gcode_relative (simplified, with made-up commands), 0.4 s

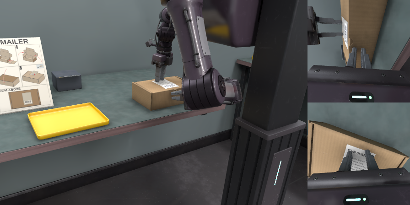R 487 -6 93, 9 5 -99, 47 -88 0, 32. L 341 6 60, 94 14 -31, -31 -2 -95, 10. Base. Camera -514 631 447, 79 -48 -37, -50 -86 4

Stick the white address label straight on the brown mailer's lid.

T1 G91 G1 X-30.4 Y-1.7 Z-1.1
T2 G91 G1 X4.3 Y0.0 Z-1.7
